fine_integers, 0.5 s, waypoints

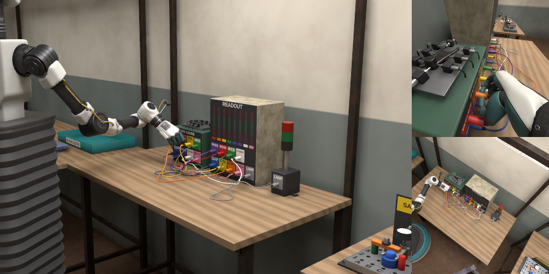R 513 -524 945, 46 -29 -84, -54 -84 0, 0, tips 13 37 104, 18 58 108, 6 45 63, -10 44 56, -22 42 51. Base. Camera -1423 -1418 1435, 91 36 -21, 37 -93 0
51349,-52444,94509,27533,-8070,8171,6,1318,3661,10438,1820,5845,10833,640,4489,6283,-996,4363,5581,-2157,4183,5072,0,0,0

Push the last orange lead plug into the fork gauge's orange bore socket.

51371,-52547,94468,27554,-7972,8280,0,1885,4469,10033,2072,4849,10040,640,4389,6733,-996,4213,5982,-2112,4033,5430,38,-20,9
